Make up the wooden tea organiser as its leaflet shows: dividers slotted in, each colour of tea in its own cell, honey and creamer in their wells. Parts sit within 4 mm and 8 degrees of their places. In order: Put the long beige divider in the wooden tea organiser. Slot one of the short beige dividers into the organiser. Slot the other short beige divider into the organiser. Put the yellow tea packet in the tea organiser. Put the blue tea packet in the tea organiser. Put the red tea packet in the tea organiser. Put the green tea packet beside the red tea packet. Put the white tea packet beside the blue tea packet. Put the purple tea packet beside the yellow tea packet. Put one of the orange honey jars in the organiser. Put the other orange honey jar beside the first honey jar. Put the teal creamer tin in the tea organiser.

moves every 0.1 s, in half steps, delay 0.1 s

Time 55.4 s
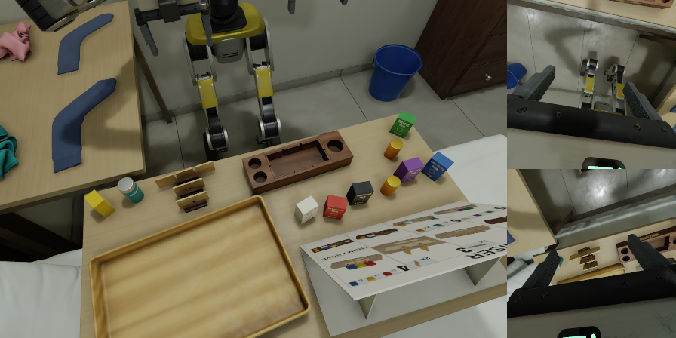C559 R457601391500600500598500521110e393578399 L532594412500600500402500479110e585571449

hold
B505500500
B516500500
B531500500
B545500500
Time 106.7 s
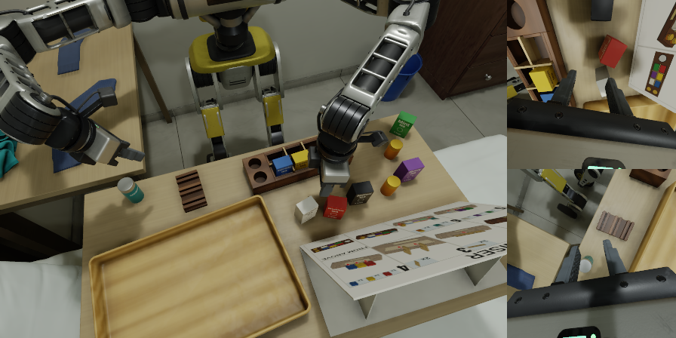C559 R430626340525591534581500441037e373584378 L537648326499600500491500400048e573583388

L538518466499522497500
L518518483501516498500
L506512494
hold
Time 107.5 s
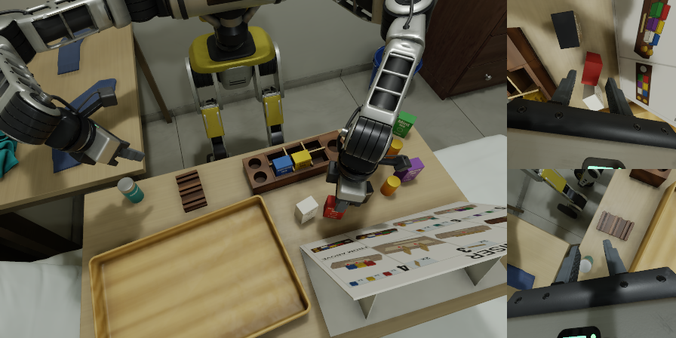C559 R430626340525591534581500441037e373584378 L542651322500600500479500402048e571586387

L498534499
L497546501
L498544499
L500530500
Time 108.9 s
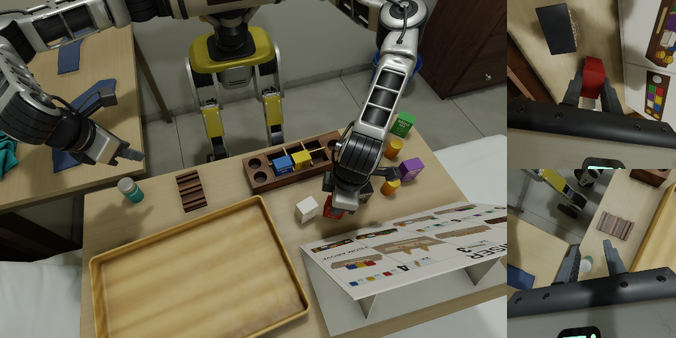C559 R430626340525590534581500441037e373584378 L542662322500600500479500402028e570591386

L499460502500496500500
L498438514500490500500
L495428530500484500500
R500500500 L493430550500476500500e537446530
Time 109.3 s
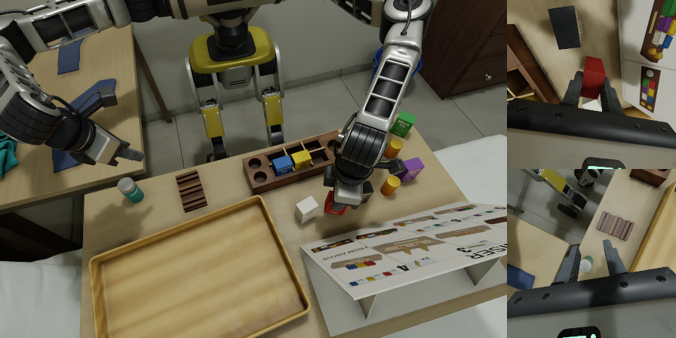C559 R430626340525590535581500441037e373584378 L541652324500600500484500401028e573585389

L487440567502472501500e539448535
L485456581502468501500e546464542
L485470588502468501500e545474543
L485486589502466501500
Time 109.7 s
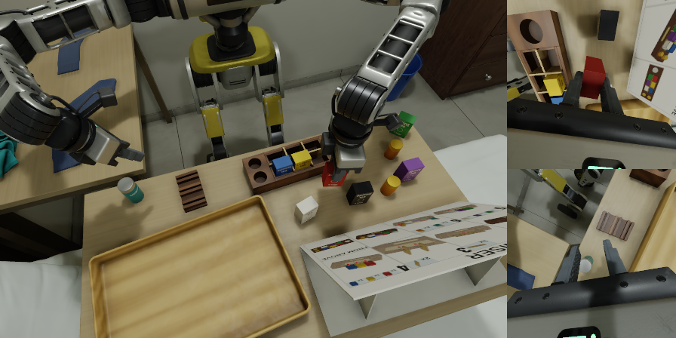C559 R430626340525590535581500441037e373585378 L539640339500600499505499400028e583576397

L484500585502466501500
L487514567502470501500
L492524546502476501500
L495530524502486501500
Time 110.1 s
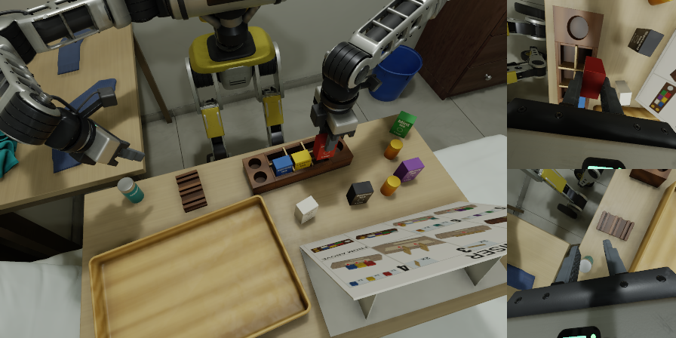C559 R430626340525590535581500441037e373585378 L536641354500600500528500404028e588575403

L498528508500494500500
L499518502
hold
hold
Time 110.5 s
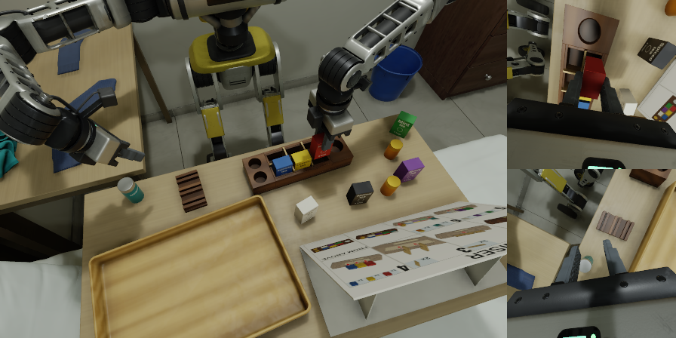C559 R430626340525590534581500441037e373585378 L536646357500600500532500405028e589577403

hold
L501504498
L503510499499502502500
L502518501
L502524501500500500500
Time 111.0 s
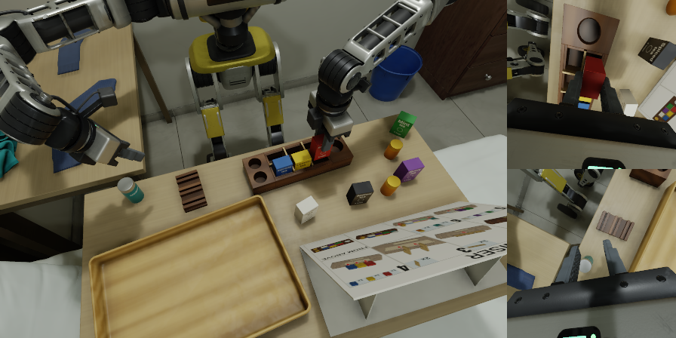C559 R430626340525590534581500441037e373585378 L536647356500600500531500405028e589578403

L500534500
L500542500
L500538500
L500528500
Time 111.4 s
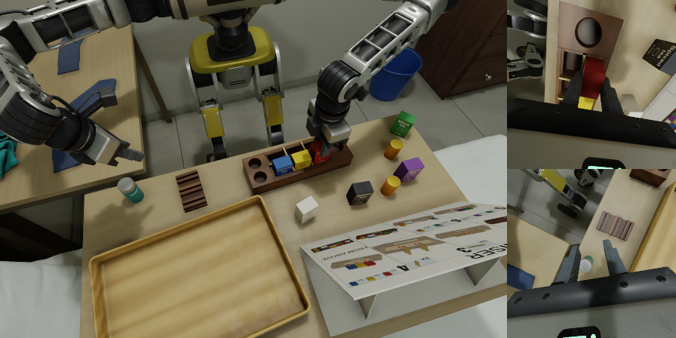C559 R430626340525591534581500441037e373585378 L536655356500600500531500405028e589582402

L500518500e499504497
L500512500e497498497
hold
hold
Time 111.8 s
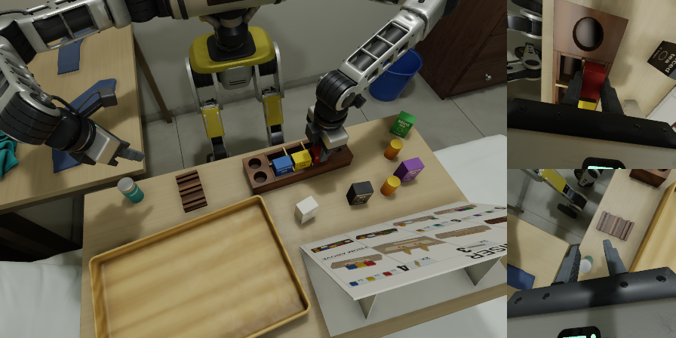C559 R430626340525591534581500441037e373585378 L536658356500600500532500405028e588582401

hold
hold
L500500500500500500515
L500500500500500500509
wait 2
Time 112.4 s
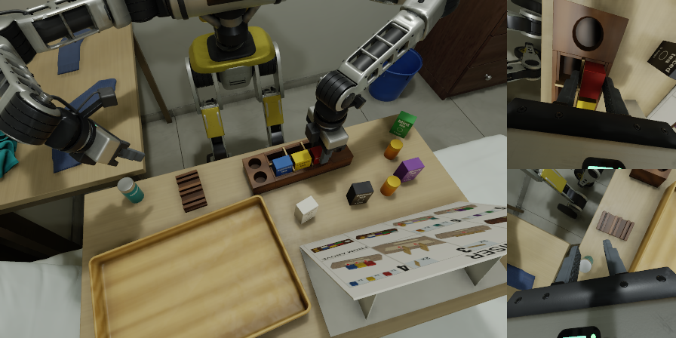C559 R430626340525590534581500441037e373585378 L536658356500600500532500405037e588582401

L500496500
L500482500
L504464501500498500500
L524456512499490504500
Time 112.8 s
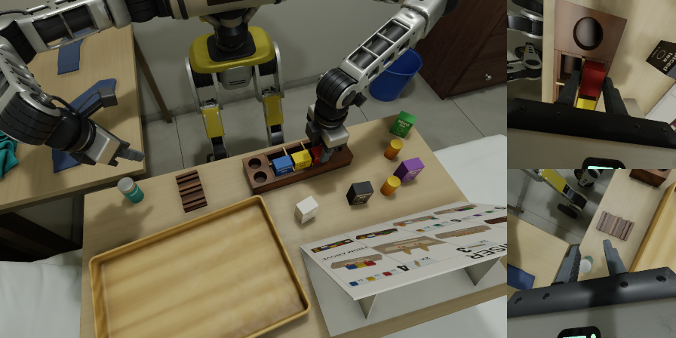C559 R430626340525590535581500441037e373585378 L536655356500600500532500405037e589580402

L548460521498480508507
L570470530495476509500
L581480536495476509512
L587488538495476509500
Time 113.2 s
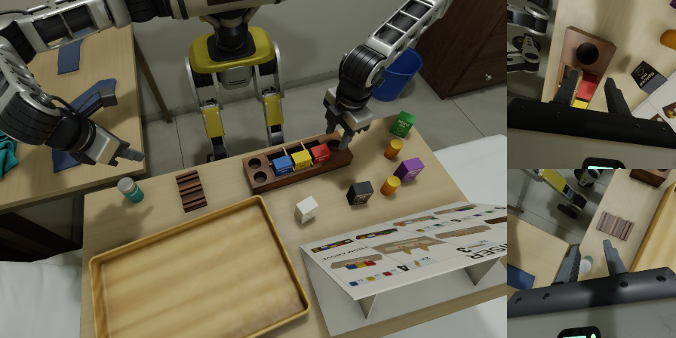C559 R430626340525590535581500441037e373585378 L550648362494600496547499412050e600580418

L589492538497478510506
L591496539498478508500
L591498539496478507505
L589500538494478506500
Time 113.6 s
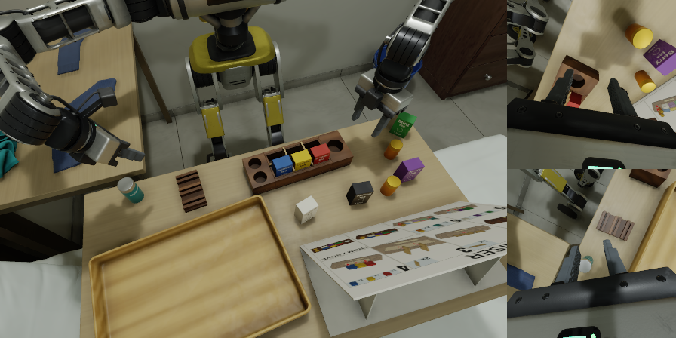C559 R430626340525590535581500441037e373585378 L569647371488599491561500421061e608585439

L589502538494478505500
L591506539494478505500
L589508536494476506500
L580512533494476506500
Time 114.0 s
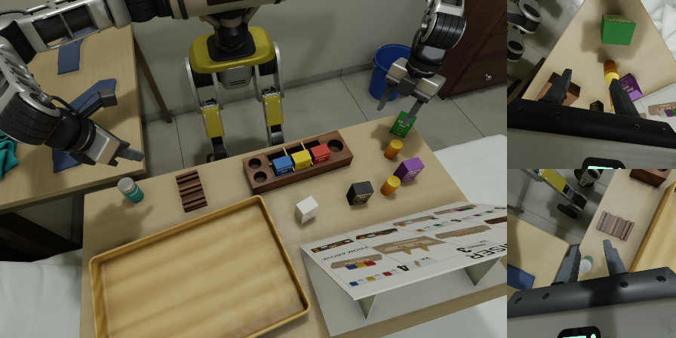C559 R430626340525590535581500441037e373585378 L588647379486598484574500432061e609591458

L567514527494480505500
L543516518497484503500
L522514509497488503500
L508508502
